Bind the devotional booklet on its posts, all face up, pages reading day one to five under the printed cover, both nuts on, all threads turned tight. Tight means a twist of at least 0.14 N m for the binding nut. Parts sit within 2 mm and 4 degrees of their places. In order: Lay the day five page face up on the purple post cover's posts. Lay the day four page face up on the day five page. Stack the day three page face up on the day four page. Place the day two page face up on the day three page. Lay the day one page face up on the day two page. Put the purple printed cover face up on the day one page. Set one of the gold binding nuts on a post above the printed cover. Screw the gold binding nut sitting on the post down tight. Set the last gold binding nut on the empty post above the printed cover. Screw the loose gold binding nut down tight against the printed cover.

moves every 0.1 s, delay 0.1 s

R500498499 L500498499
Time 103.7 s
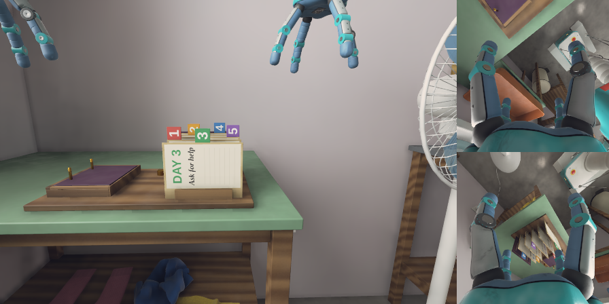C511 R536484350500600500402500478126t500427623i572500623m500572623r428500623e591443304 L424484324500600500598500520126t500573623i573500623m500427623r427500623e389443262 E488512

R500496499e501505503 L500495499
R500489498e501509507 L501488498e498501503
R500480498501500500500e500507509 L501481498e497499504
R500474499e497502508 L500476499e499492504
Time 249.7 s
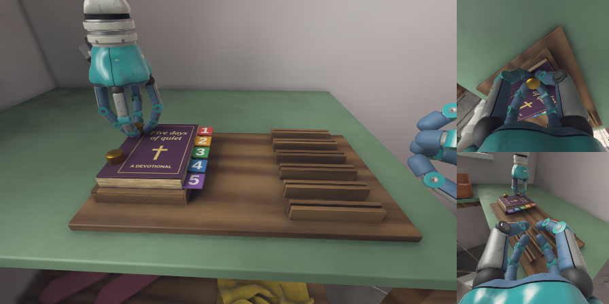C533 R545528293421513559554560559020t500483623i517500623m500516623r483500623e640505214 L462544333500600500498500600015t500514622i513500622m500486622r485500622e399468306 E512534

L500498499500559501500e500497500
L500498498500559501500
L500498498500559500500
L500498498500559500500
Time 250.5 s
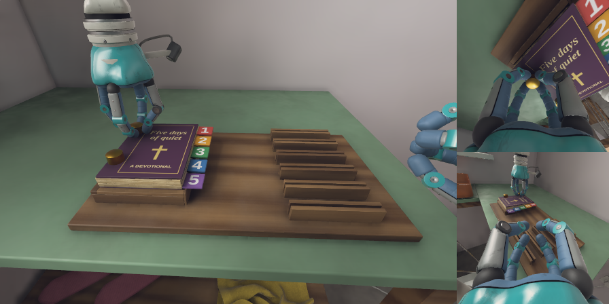C533 R545528293421513559554560559020t500483623i517500623m500516623r483500623e640505214 L462544333501600500599500484015t500514622i514500622m500485622r485500622e398468306 E512534

L499498499500559501500
L499498499500559500500
L499498499500559500500e500499500
L499498499500559501500
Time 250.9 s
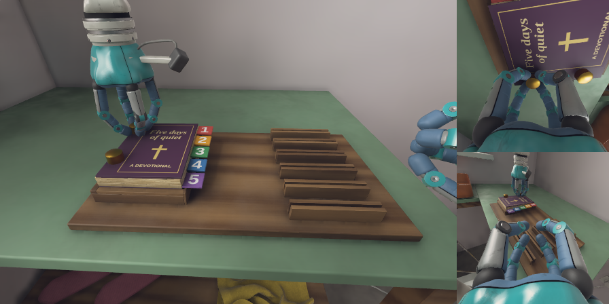C533 R545528293421513559554560559020t500483623i517500623m500516623r483500623e640505214 L462544333501600500551500414014t500514622i514500622m500485622r485500622e398468306 E512534

L499498499500558501500
L499498499500558500500
L499498499500559500500e500498500
L499498500500558500500t500483490i475500484m500525484r525500484
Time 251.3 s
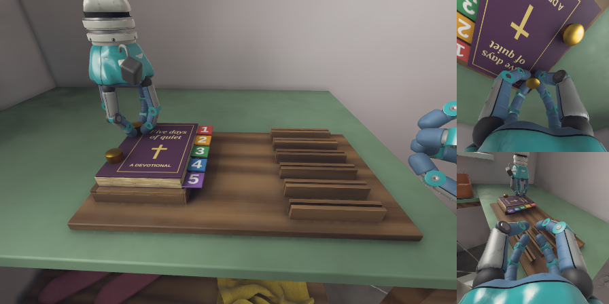C533 R545528293421513559554560559020t500483623i517500623m500516623r483500623e640505214 L462544333500600500467500406015t500514622i514500622m500485622r486500622e398468306 E512534

L500498500500549500500t500494497i491500496m500509496r509500496
L500498500500535500500t500501500i501500500m500499500r499500500
L500498499500507500500t500502500i502500500m500498500r498500500
L500498499500479500500t500503500i503500500m500497500r497500500
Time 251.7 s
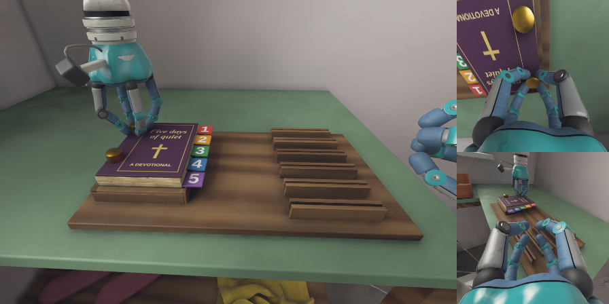C533 R545528293421513559554560559020t500483623i517500623m500516623r483500623e640505214 L462544333500600500419500441017t500515623i515500623m500484623r484500623e399468306 E512534

L500498499500458500500t500503499i503500499m500497499r497500499
L500499499500446500500t500505500i506500500m500495500r495500500e500499500
L500499499500442500500i505500500
L500499500500442500500
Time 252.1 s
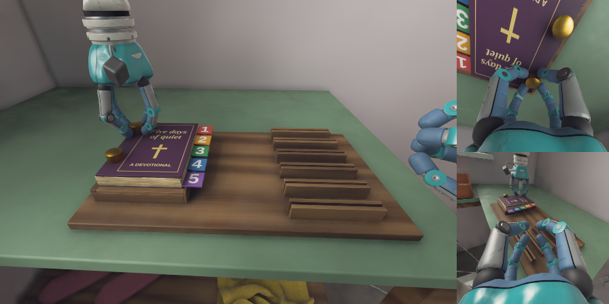C533 R545528293421513559554560559020t500483623i517500623m500516623r483500623e640505214 L462544333500600500470500404027t500520623i520500623m500480623r480500623e398468306 E512534

L500499500500442500500
L500499499501441500500t500501500e500497500
L500499499501441500500
L500498499500442500500
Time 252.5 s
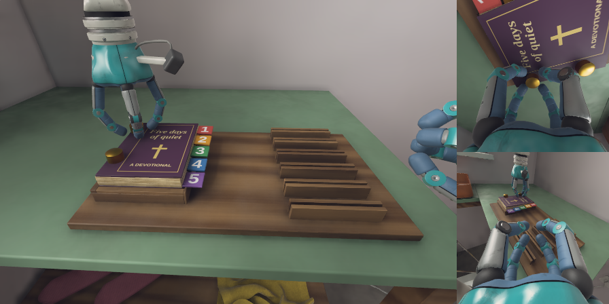C533 R545528293421513559554560559020t500483623i517500623m500516623r483500623e640505214 L462544333500600500545500411030t500522623i522500623m500478623r478500623e399468306 E512534

L499498499500442500500
L499499499500441500500
L500499500500441499500e500498500
L500499500501442499500
